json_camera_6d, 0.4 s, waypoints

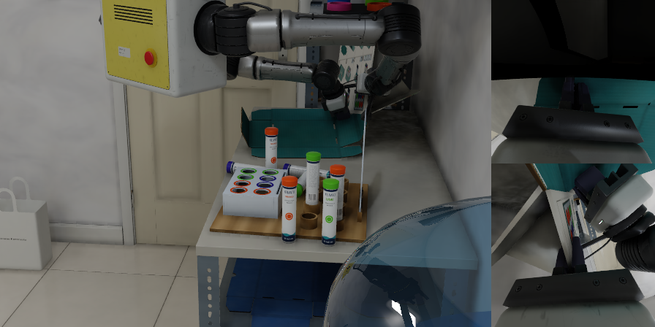R 365 -227 2079, -13 6 99, -99 -10 -12, 3. L 317 -143 2174, 41 73 55, -12 64 -76, 4. Base. Camera 1528, 0 -94 -34
{"right": {"position": [0.365, -0.227, 2.079], "rotation": [-0.089, 0.994, -0.071, -0.988, -0.097, -0.121], "gripper": 0.003}, "left": {"position": [0.317, -0.143, 2.174], "rotation": [0.905, -0.243, -0.350, -0.124, 0.636, -0.761], "gripper": 0.004}, "base": [0.000, 0.000, 0.000]}

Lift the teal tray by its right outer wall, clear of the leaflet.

{"right": {"position": [0.365, -0.223, 2.077], "rotation": [-0.084, 0.995, -0.059, -0.987, -0.091, -0.132], "gripper": 0.000}, "left": {"position": [0.318, -0.146, 2.176], "rotation": [0.901, -0.277, -0.334, -0.126, 0.570, -0.812], "gripper": 0.005}, "base": [0.000, 0.000, 0.000]}
